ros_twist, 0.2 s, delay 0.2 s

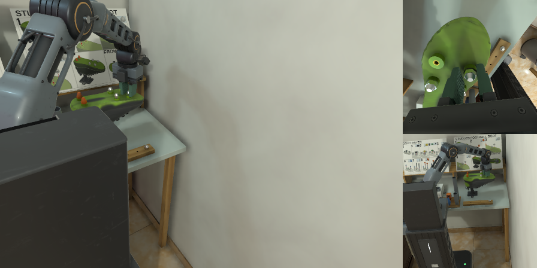R 390 -429 214, -1 0 -100, -86 -51 1, 24. Base. Camera -442 12 689, 57 -60 -57, -65 -75 14

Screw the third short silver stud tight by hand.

twist: {linear: {x: 0.000, y: 0.000, z: 0.000}, angular: {x: 0.03, y: 0.00, z: 1.98}}
gripper: {position: 0.024}
cmd_vel: {linear: {x: 0.000, y: 0.000}, angular: {z: 0.00}}
